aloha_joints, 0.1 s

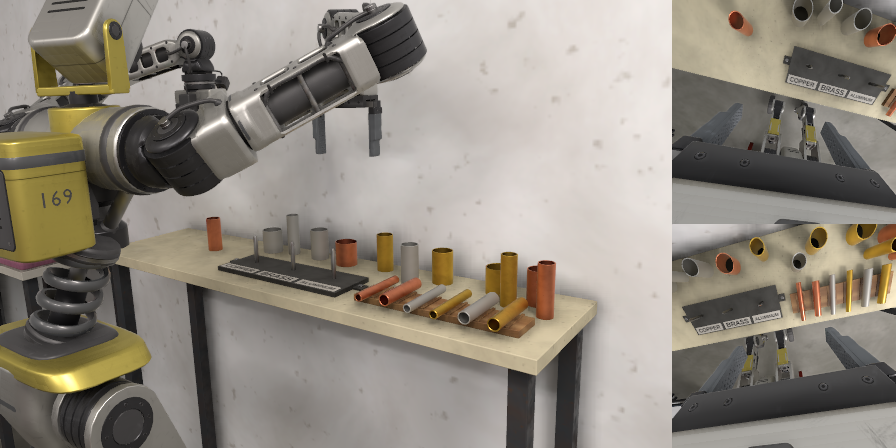R joints 129 47 -107 101 -63 97 -128, 414 -214 276, 0 0 -100, 0 -100 0, 110. L joints 112 39 -84 107 -67 103 -108, 381 134 269, 0 0 -100, 0 -100 0, 110. Torso joints 416. Base. Camera -481 -879 393, 77 60 -22, 61 -79 -4
[1.957, 0.674, -1.468, 1.863, -1.173, 1.803, -1.889, 1.00, 2.245, 0.819, -1.870, 1.762, -1.092, 1.691, -2.237, 1.00, 0.416, 0.000, 0.000, 0.000]

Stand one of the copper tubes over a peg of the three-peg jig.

[1.958, 0.673, -1.468, 1.863, -1.173, 1.803, -1.888, 1.00, 2.244, 0.848, -1.872, 1.803, -1.114, 1.671, -2.227, 0.95, 0.416, 0.000, 0.000, 0.000]
